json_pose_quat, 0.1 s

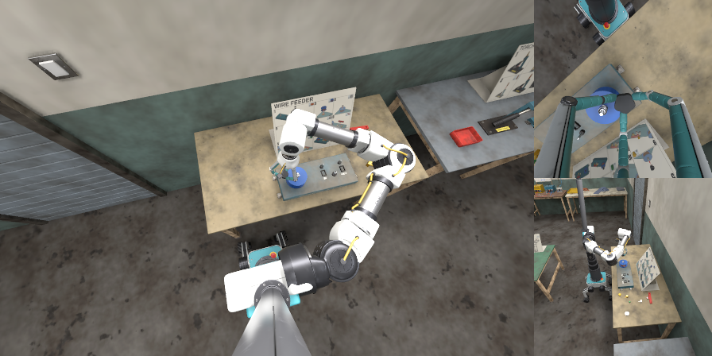R 418 -173 164, 0 1 -100, 93 36 0, 32, tips 0 -19 198, 21 13 199, -20 13 199. Base. Camera 118 -20 975, 35 -8 -93, -24 -97 0
{"arm": {"position": [0.418, -0.173, 0.164], "rotation": [0.003, -0.564, -0.826, -0.004], "gripper": 0.032, "thumb": [0.000, -0.019, 0.198], "index": [0.021, 0.013, 0.199], "middle": [-0.020, 0.013, 0.199]}, "base": [0.000, 0.000, 0.000]}

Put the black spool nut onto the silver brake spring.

{"arm": {"position": [0.420, -0.234, 0.179], "rotation": [0.002, -0.514, -0.858, 0.000], "gripper": 0.017, "thumb": [0.000, 0.001, 0.192], "index": [-0.011, -0.004, 0.186], "middle": [0.012, -0.005, 0.185]}}
